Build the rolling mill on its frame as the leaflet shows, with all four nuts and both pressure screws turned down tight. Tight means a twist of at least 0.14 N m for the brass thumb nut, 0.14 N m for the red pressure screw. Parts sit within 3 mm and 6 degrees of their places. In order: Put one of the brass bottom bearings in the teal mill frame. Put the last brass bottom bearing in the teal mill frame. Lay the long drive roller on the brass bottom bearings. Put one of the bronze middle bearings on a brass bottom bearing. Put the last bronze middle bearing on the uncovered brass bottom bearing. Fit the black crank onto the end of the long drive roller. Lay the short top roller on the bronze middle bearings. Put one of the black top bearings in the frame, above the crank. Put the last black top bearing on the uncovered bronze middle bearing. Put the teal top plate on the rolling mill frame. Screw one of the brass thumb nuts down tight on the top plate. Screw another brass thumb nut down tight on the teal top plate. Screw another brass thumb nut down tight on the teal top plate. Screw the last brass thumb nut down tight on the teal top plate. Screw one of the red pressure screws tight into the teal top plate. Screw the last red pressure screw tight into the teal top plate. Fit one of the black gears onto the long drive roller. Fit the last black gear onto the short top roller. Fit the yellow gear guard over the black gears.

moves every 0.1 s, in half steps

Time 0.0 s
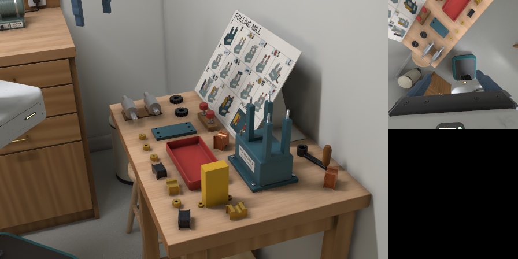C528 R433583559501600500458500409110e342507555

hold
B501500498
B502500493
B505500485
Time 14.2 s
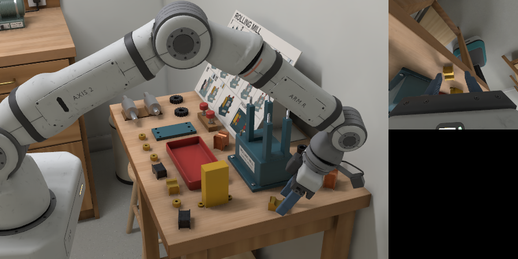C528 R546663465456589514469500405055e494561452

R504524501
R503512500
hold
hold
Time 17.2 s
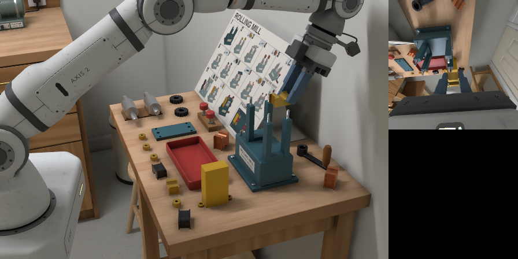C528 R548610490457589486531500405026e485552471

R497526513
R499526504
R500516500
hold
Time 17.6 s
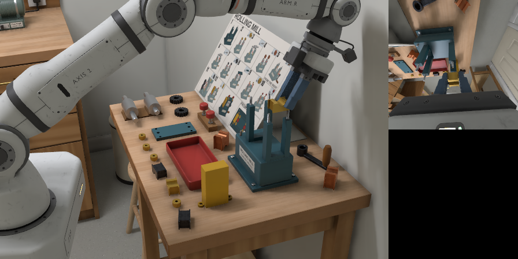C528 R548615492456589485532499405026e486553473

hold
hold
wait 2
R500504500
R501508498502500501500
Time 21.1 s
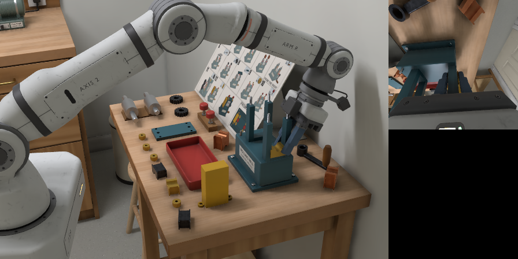C528 R548644492456589485532500405026e490562474

hold
R498500499500500500510
R498500499500500500508
hold
hold
R500500500
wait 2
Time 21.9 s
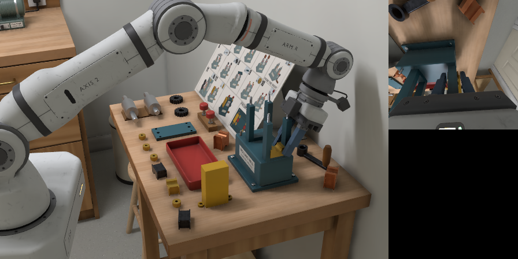C528 R548644492456589485532500405034e490562474

hold
R504486501
R506470502
R508456503
R502452501
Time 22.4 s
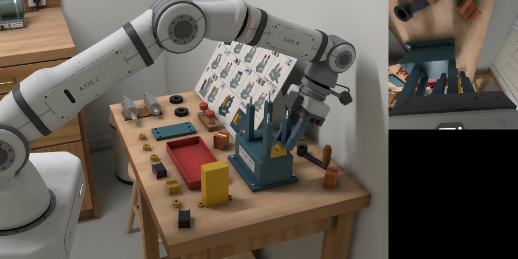C528 R549640492456589485532500405034e490561474

R481456495500506500500
R457464487498514496504
R428472479497530490500
R409480477498546486506
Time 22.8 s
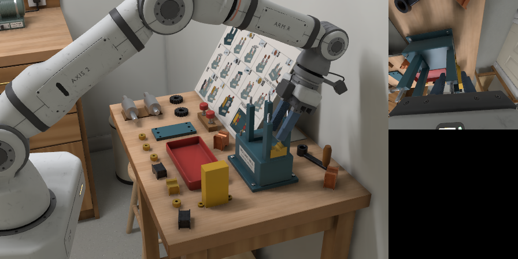C528 R542632490458590489522498402038e483549471

R397488476499560484500
R397496476499568484503
R396500478500574487500
R396504478503574490500
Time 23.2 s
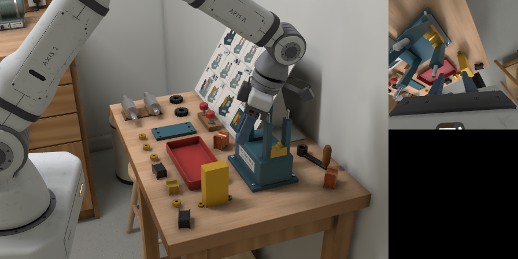C528 R521631486467594506476498403044e464528462

R395508479505574494500
R395512482507576498500
R397518486509576502500
R400524488511574506500
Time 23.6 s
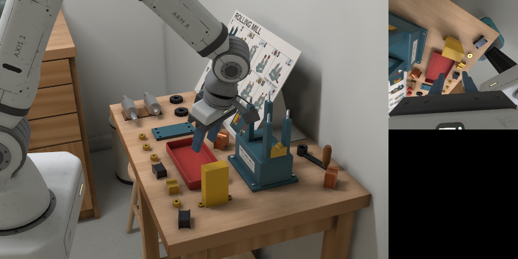C528 R500634482478594526430503429044e446516454

R410536496511568509500
R422550506513562510500
R448568515513552510500
R471578518510540510500
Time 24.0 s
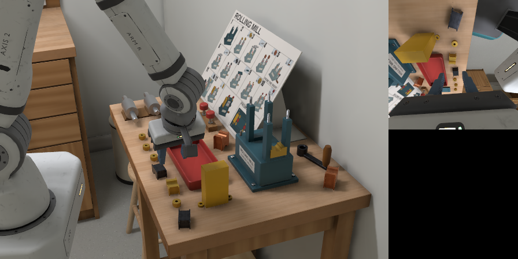C528 R485642482487591540407503463044e441514451

R491576515505526506500
R497564510503514502500
R499544504
R500530500
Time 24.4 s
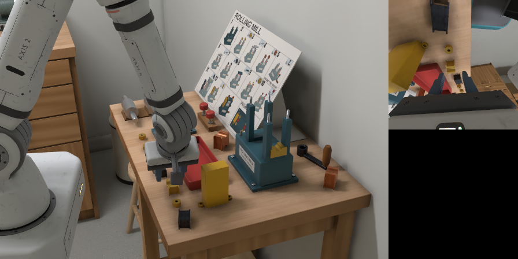C528 R483657485490588546402501479044e454520453

R501516498
R500506500
hold
hold
hold
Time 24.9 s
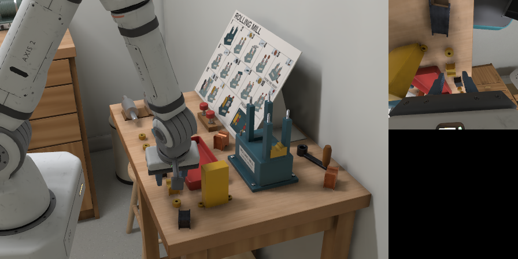C528 R483659485491588546402501478044e456521453

R500508503
R500518503
R500528503
R502532501
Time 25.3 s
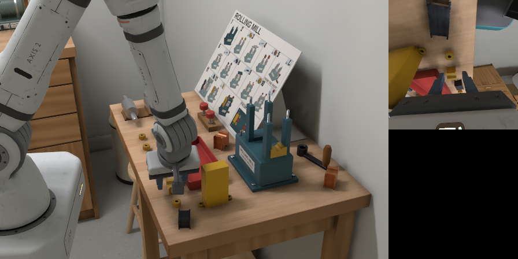C528 R483663485491588546402501478044e459523454

R500528500
R500520500
R498510499
hold
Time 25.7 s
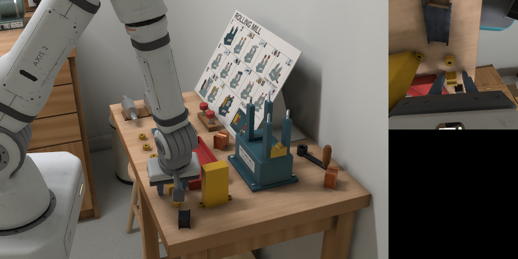C528 R483667485491588546402501478044e463526455

hold
R500498500500500500460
R500500500500500500460
R500500500500500500460
R500500500500500500464
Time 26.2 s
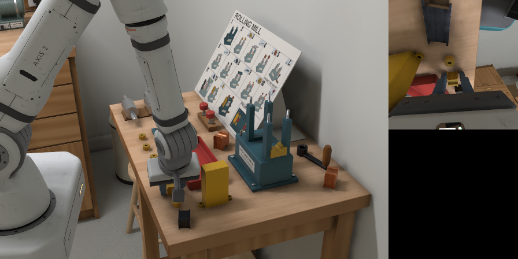C528 R484667485491588546402501478027e464526455

hold
hold
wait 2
R500482500
R502464501500498500500
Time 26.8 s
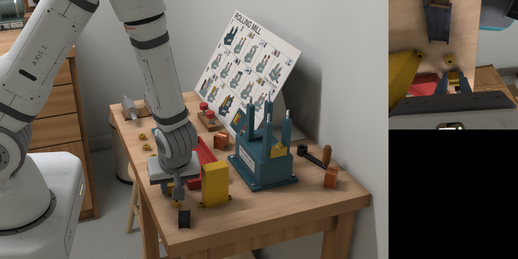C528 R484666485491588546402501478026e463526455

R500436503498494499500
R505418506497486498500
R516402515493468492500
R528400522489452491500
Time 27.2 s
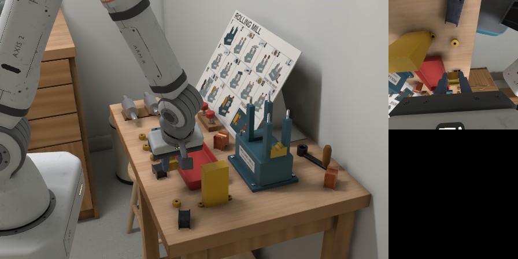C528 R485648487487590541407503463026e448517454

R548404530487438490500
R561412535486430492500
R572420538489424494500
R576428539491424498500
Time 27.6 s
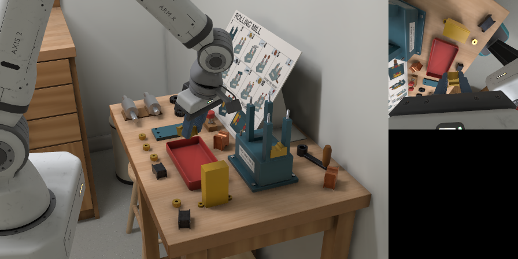C528 R498630494476594523436502423026e443515458

R581434540493424502500
R585438541494426505500
R588442543497426508500
R591446543499426512500
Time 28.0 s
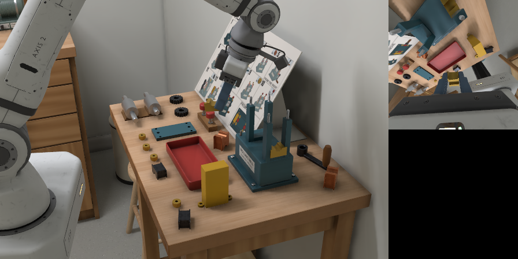C528 R515617503465594503483497401026e455523467

R594450542502428514500
R594458545504432518500
R588470543503446515500
R579486538503464512500
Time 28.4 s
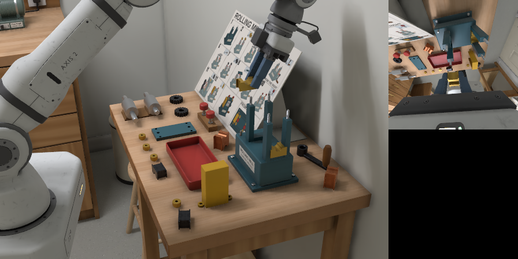C528 R531610510458590488523498403026e473541478

R558504527502480507500
R539522518
R518530509502498501500
R505528504
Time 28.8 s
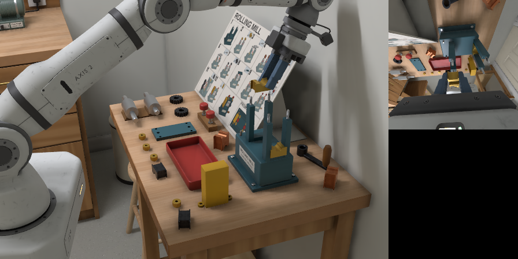C528 R540613515456589485532500405026e482555484

R500516500
hold
hold
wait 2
R498502499
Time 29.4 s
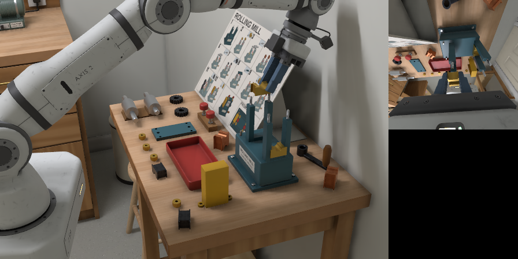C528 R540615515456589485532500405026e483555484

R498506499
R498510499498500499500
R497510500
R497510500
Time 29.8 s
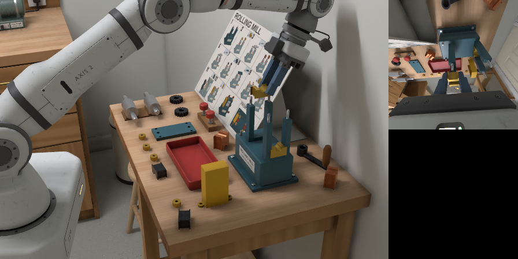C528 R540616514457589485532499405026e482555484

R500510500
R500512500
R500512500
R500510500
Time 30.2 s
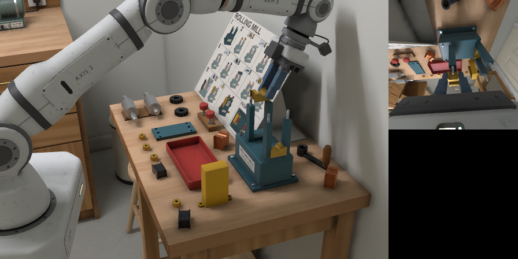C528 R540619515457589485532499405026e482556484

R500510500
R500510500
R500510500
R500510500
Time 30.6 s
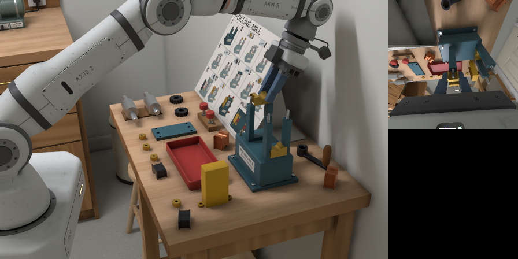C528 R540621515457589485532499405026e483556484

R497510500
R497508500
hold
hold
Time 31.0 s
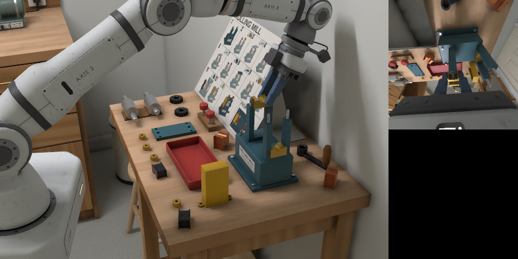C528 R540623515457589485532499405026e483556484

R500498500502500501500
hold
hold
R499512502
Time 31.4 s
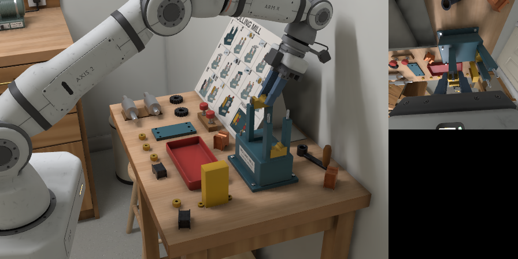C528 R540623515456589485532500405026e483557484

R499526502499502502500
R499542502
R499550502500500500500
R499556502
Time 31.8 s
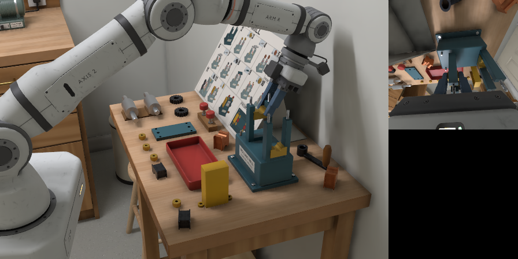C528 R540632515456588485531499405026e484559485

R499556502
R499552502
R499544502
R499530502
